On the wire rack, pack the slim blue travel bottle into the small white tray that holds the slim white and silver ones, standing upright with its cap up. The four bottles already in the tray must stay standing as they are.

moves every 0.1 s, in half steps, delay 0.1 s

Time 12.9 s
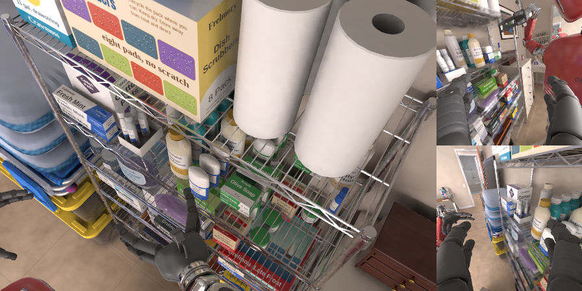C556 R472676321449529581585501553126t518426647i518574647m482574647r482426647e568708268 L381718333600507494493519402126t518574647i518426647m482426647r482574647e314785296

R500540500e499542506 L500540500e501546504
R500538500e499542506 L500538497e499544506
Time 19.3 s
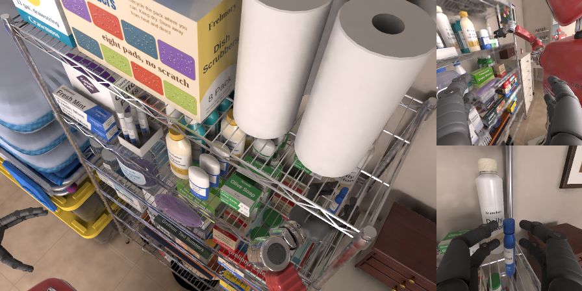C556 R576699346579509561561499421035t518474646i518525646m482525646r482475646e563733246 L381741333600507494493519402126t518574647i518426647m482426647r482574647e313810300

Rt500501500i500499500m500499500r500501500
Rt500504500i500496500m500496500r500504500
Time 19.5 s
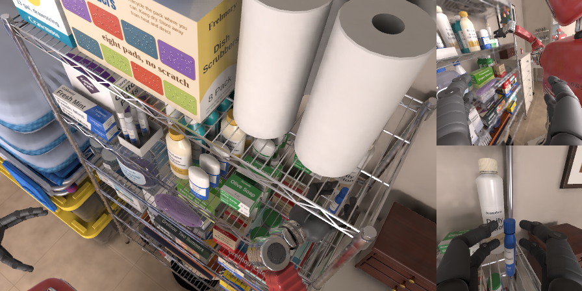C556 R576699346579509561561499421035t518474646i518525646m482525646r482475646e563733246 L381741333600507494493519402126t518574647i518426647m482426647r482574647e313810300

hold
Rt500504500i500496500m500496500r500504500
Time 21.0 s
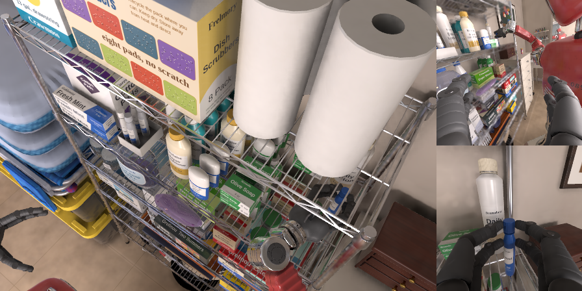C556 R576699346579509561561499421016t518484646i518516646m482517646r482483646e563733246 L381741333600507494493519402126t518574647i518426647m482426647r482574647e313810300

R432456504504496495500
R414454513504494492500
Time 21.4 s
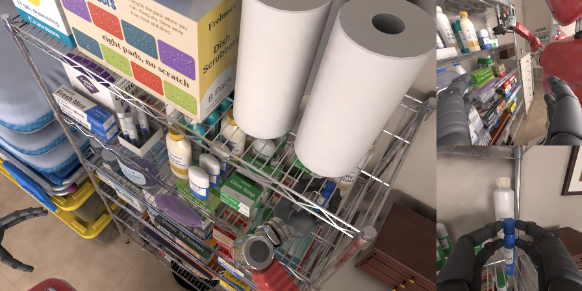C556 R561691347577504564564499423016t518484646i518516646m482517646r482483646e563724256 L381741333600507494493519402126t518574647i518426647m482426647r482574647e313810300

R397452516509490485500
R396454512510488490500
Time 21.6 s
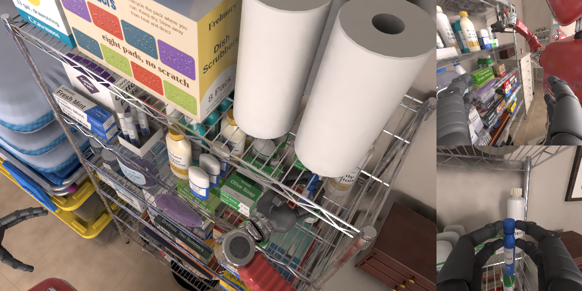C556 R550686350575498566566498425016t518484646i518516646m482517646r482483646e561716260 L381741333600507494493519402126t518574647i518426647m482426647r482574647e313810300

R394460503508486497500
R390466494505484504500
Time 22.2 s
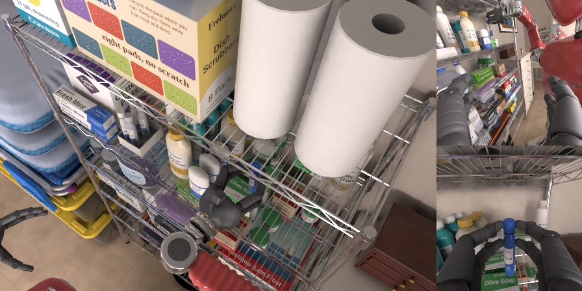C556 R517677348562500578578504438016t518484646i518516646m482517646r482483646e547696259 L381741333600507494493519402126t518574647i518426647m482426647r482574647e313810300

R422496467490464507500
R428498475491464505500
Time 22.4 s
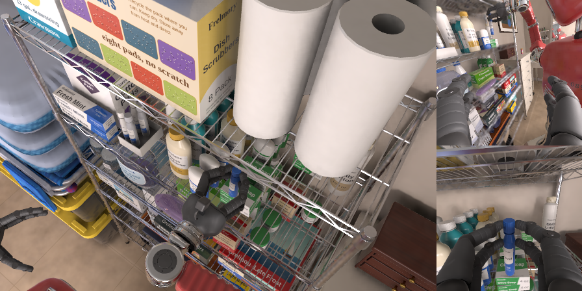C556 R507677345552504585585505447016t518484646i518516646m482517646r482483646e547696257 L381741333600507494493519402126t518574647i518426647m482426647r482574647e313810300

R423498491491464502500
R415496510493464498500
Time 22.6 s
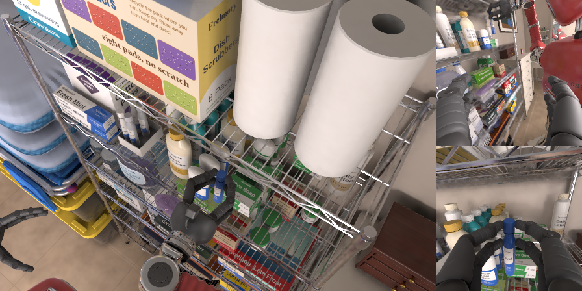C556 R501677343544507590590504456016t518484646i518516646m482517646r482483646e547696257 L381741333600507494493519402126t518574647i518426647m482426647r482574647e313810300

R409498532496468495500
R405502550496472495500
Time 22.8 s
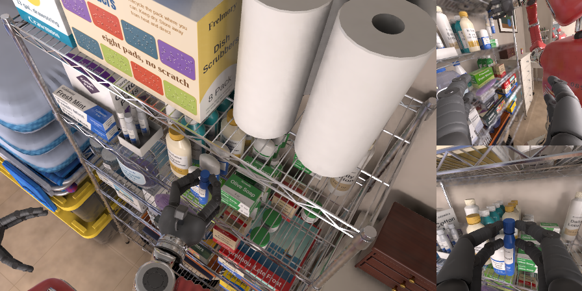C556 R490677345529510595595502470016t518484646i518516646m482517646r482483646e544693259 L381741333600507494493519402126t518574647i518426647m482426647r482574647e313810300

R409508562499476496500e465460550
R412514570499478496500e470466576
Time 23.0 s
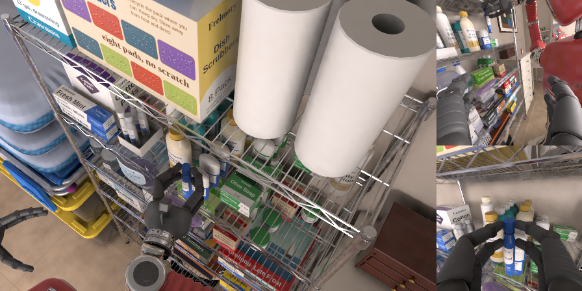C556 R480678350521510597598500479016t518484646i518516646m482517646r482483646e540688264 L381741333600507494493519402126t518574647i518426647m482426647r482574647e313810300

R422518573500480497500e473472584
R428518573502482499500e475478592
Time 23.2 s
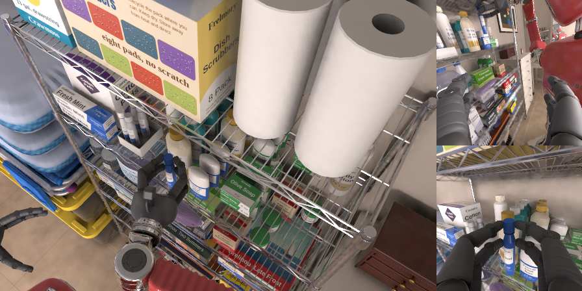C556 R473679356516510598599499484016t518484646i518516646m482517646r482483646e539686268 L381741333600507494493519402126t518574647i518426647m482426647r482574647e313810300

R437516566503484500500e477486578
R448514563501484502500e483496576
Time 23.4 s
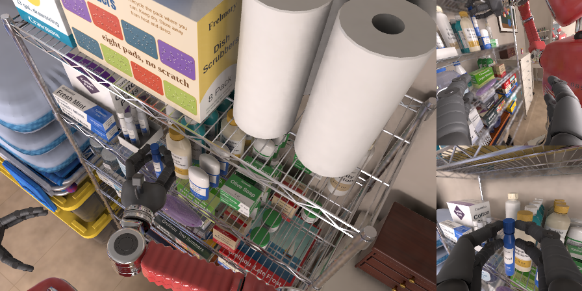C556 R463682365508510599600498492016t518484646i518516646m482517646r482483646e534683281 L381741333600507494493519402126t518574647i518426647m482426647r482574647e313810300

R454512561501484502500e489504574
R461512558501486502500e490506563
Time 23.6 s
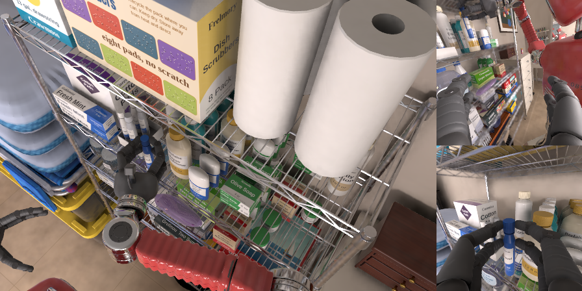C556 R458683371504510599600499496016t518484646i518516646m482517646r482483646e533682285 L381741333600507494493519402126t518574647i518426647m482426647r482574647e313810300

R469508552501488502500
R475504540501488502500
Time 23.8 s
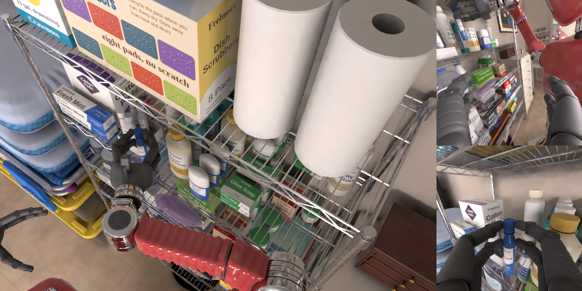C556 R453685378498510600600500502016t518484646i518516646m482517646r482483646e531683294 L381742333600507494493519402126t518574647i518426647m482426647r482574647e313810300

R487500523
hold
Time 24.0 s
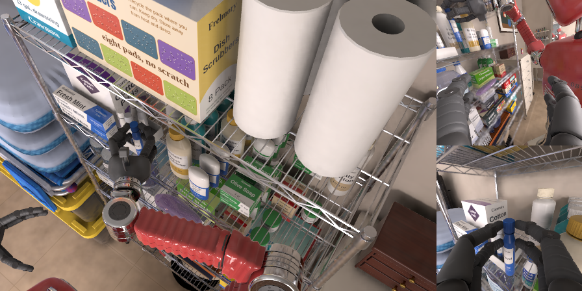C556 R451685382495509599600500505016t518484646i518516646m482517646r482483646e531683295 L381741333600507494493519402126t518574647i518426647m482426647r482574647e313810300

R500498497
hold
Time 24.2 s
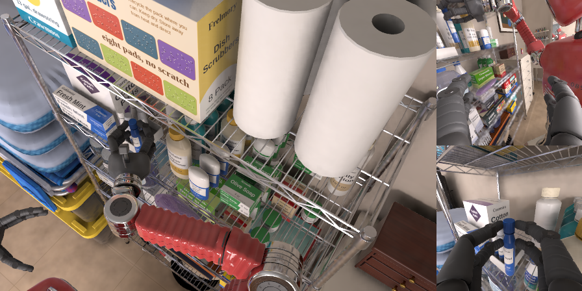C556 R451686383494509599600500506016t518484646i518516646m482517646r482483646e531683296 L381741333600507494493519402126t518574647i518426647m482426647r482574647e313810300

R500498500
R495496514502494499500
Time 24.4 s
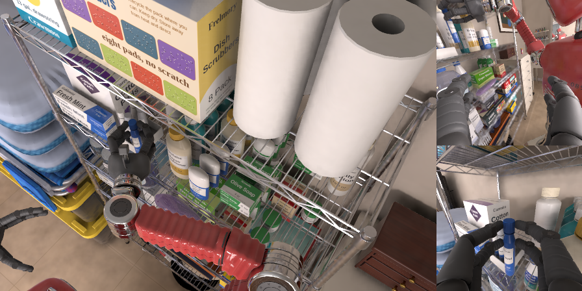C556 R451686383494509599600500506016t518484646i518516646m482517646r482483646e531683296 L381741333600507494493519402126t518574647i518426647m482426647r482574647e313810300

R492496529503490500500
R490498540501490502500
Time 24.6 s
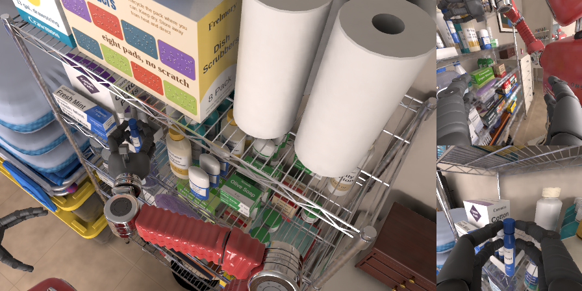C556 R450686385491509599600500509016t518484646i518516646m482517646r482483646e532684298 L381741333600507494493519402126t518574647i518426647m482426647r482574647e313810300

R490500543500492500500
R492510529500494500500
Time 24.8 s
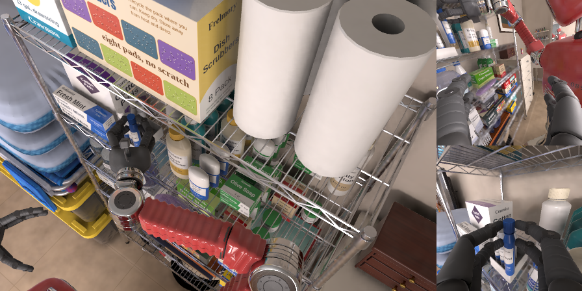C556 R449686389488509599599500512016t518484646i518516646m482517646r482483646e531685300 L381741333600507494493519402126t518574647i518426647m482426647r482574647e313810300

R497522515
R501534504
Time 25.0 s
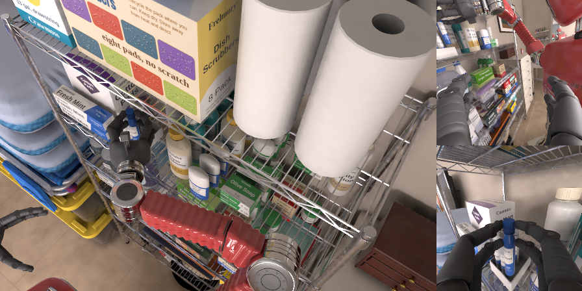C556 R448687392486509599599500514016t518484646i518516646m482517646r482483646e531686302 L381741333600507494493519402126t518574647i518426647m482426647r482574647e313810300

R500536500
R499534498
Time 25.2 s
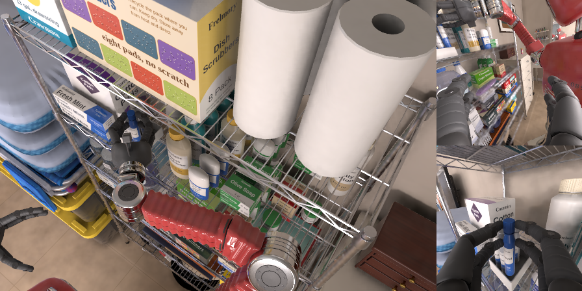C556 R448691393486509599599501514016t518484646i518516646m482517646r482483646e532686303 L381741333600507494493519402126t518574647i518426647m482426647r482574647e313810300

R500528497e505512514
R500522497e507510512
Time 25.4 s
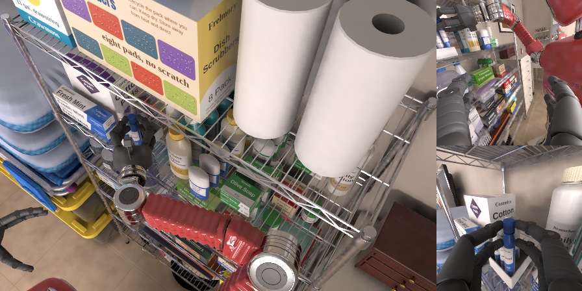C556 R448695393486509599599500514016t518484646i518516646m482517646r482483646e532687304 L381741333600507494493519402126t518574647i518426647m482426647r482574647e313810300

R502516499
R500508497
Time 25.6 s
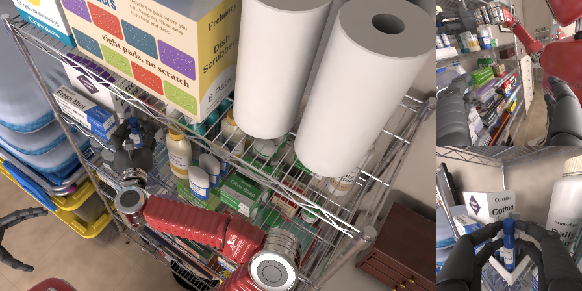C556 R448697393486508599599501514016t518484646i518516646m482517646r482483646e532688305 L381741333600507494493519402126t518574647i518426647m482426647r482574647e313810300

R500502497
hold
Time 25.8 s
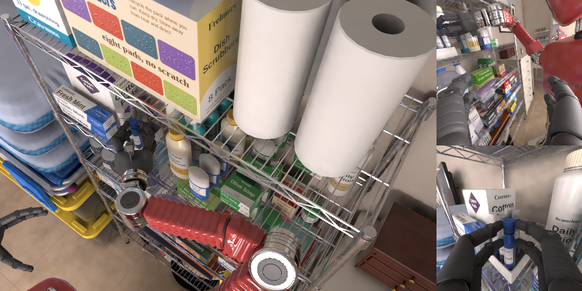C556 R448698393486508599599500514016t518484646i518516646m482517646r482483646e533688305 L381741333600507494493519402126t518574647i518426647m482426647r482574647e313810300

hold
Rt500503499i500497499m500497499r500504499
Rt500501500i500499500m500499500r500501500
Rt500499500i500501500m500501500r500499500
Rt500499500
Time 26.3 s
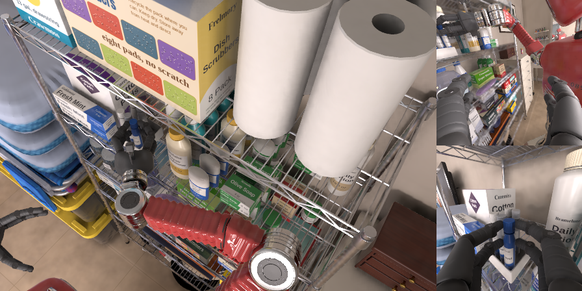C556 R448698393486509599599500514019t518483647i518518646m482519647r482481647e532688305 L381741333600507494493519402126t518574647i518426647m482426647r482574647e313810300

Rt500499500i500501500m500501500r500499500
Rt500499500i500501500m500501500r500499500
Rt500496500i500504500m500503500r500496500
Ri500503500
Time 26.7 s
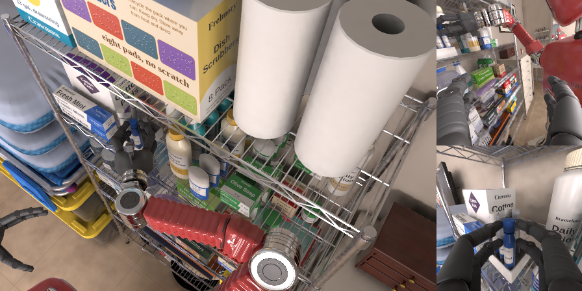C556 R448698393486509599599500514020t518482647i518518646m482519647r482481647e532688305 L381741333600507494493519402126t518574647i518426647m482426647r482574647e313810300

Rr500498500
Ri500501500
R501496489t500499500i500501500
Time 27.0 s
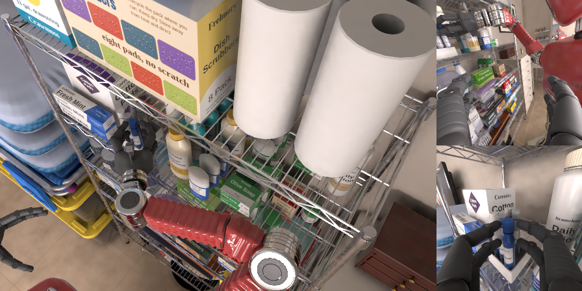C556 R448698393486509599599500514026t518479647i518521646m482521647r482478647e532688305 L381741333600507494493519402126t518574647i518426647m482426647r482574647e313810300

R505496474
R506490455
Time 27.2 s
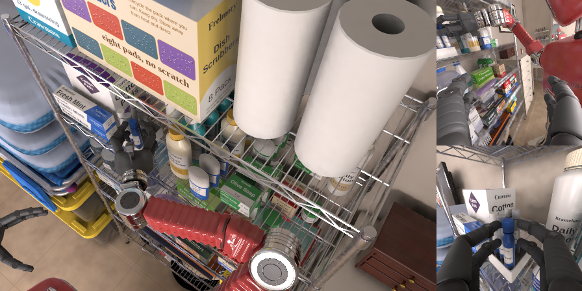C556 R448698392486509599599500514027t518478647i518521647m482521647r482478647e533688304 L381741333600507494493519402126t518574647i518426647m482426647r482574647e313810300

R506484440
R504478429500502500500
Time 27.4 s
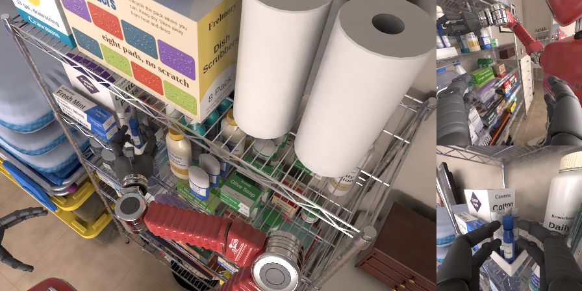C556 R449697387486508599599501514027t518478647i518522647m482521647r482478647e535688301 L381741333600507494493519402126t518574647i518426647m482426647r482574647e313810300

R499470423499506498500
R493466419500510497500
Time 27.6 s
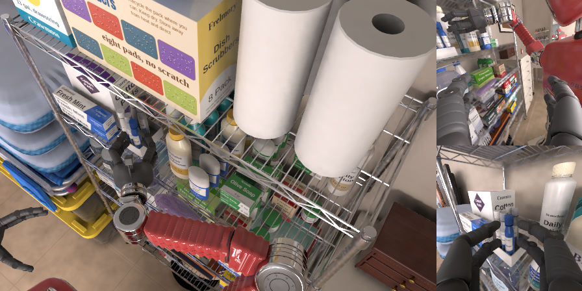C556 R449695379487508599599501513028t518478647i518522647m482521647r482478647e535686296 L381741333600507494493519402126t518574647i518426647m482426647r482574647e313810300

R492464420499510498500
R495470431500508500500e485480461
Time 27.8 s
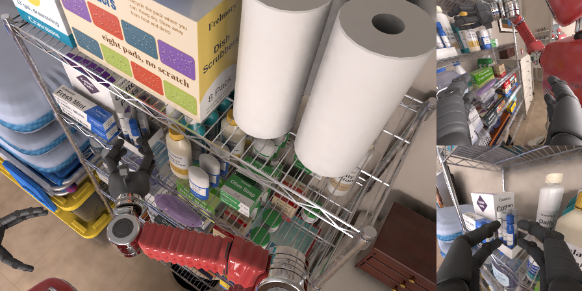C556 R448692371491508599600500509028t518478647i518522647m482522647r482478647e533683290 L381741333600507494493519402126t518574647i518426647m482426647r482574647e313810300

R497476450500506500500
R500486470
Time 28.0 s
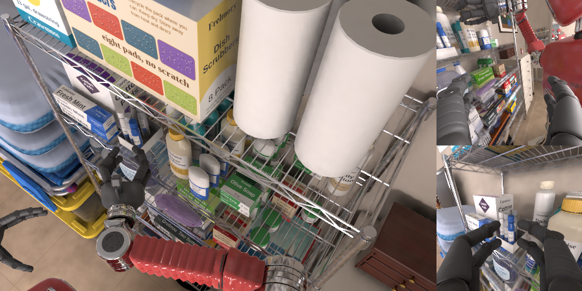C556 R448689364493508599600500507028t518478647i518522647m482522647r482478647e532681287 L381741333600507494493519402126t518574647i518426647m482426647r482574647e313810300

R499490486
hold
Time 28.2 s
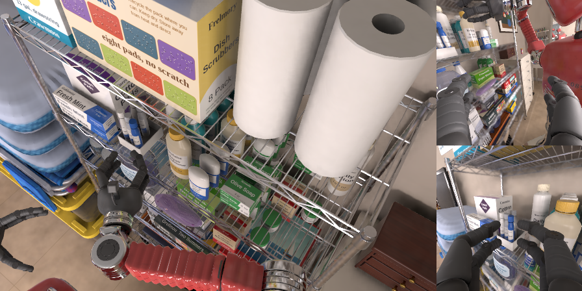C556 R448688362494509599600499506028t518478647i518522647m482522647r482478647e531681286 L381741333600507494493519402126t518574647i518426647m482426647r482574647e313810300

hold
hold
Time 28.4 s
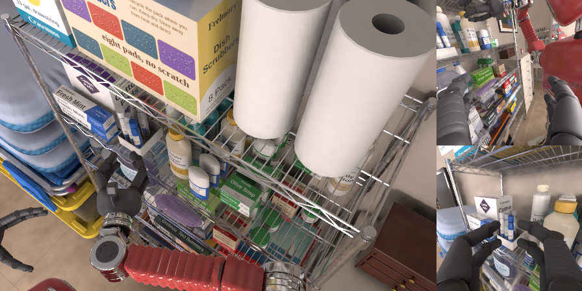C556 R448688362494509599600500506028t518478647i518522647m482522647r482478647e531681286 L381741333600507494493519402126t518574647i518426647m482426647r482574647e313810300

R499498498
hold
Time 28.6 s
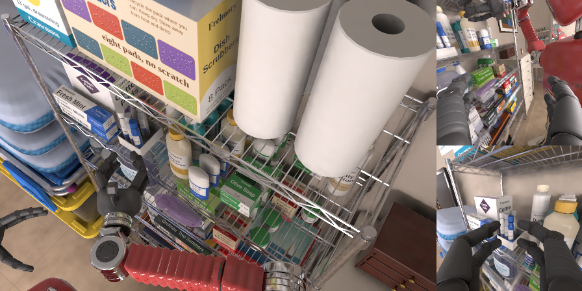C556 R448688362494509599600499506028t518478647i518522647m482522647r482478647e531681286 L381741333600507494493519402126t518574647i518426647m482426647r482574647e313810300

hold
hold
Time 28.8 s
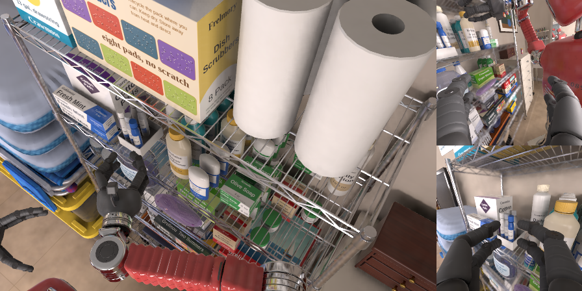C556 R448688362494509599600500506028t518478647i518522647m482522647r482478647e531681286 L381741333600507494493519402126t518574647i518426647m482426647r482574647e313810300

hold
hold
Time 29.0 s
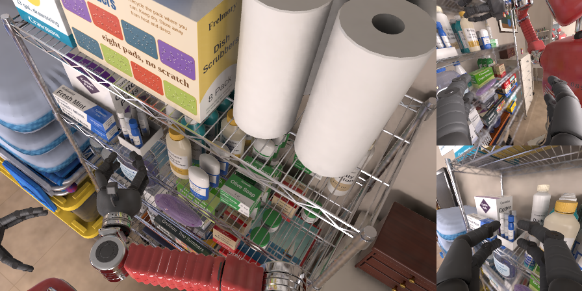C556 R448688362494509599600500506028t518478647i518522647m482522647r482478647e531681286 L381741333600507494493519402126t518574647i518426647m482426647r482574647e313810300

done
